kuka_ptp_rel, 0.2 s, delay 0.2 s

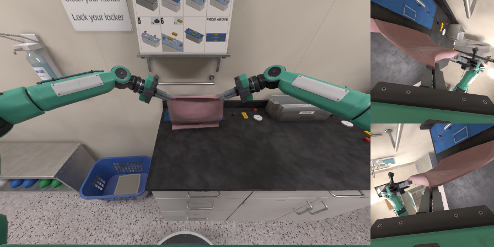R joints 97 54 -91 92 139 -51 34, 664 -175 244, 18 84 -51, -9 -50 -86, 3. L joints 99 45 -96 94 137 -43 40, 661 81 241, 16 -84 -51, 9 -50 86, 3. Torso joints 589. Base. Head 0 41. Camera 140 0 538, 75 0 -66, 0 -100 0

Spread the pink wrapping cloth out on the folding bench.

R: PTP_REL {A1 -0.71, A2 1.19, A3 -1.04, A4 2.08, A5 0.23, A6 0.73, A7 -1.08}
R: GRIP(5.6)
L: PTP_REL {A1 -1.05, A2 1.26, A3 -0.60, A4 2.68, A5 -1.02, A6 1.76, A7 0.07}
L: GRIP(6.0)
SET_torso({t1 0.9})
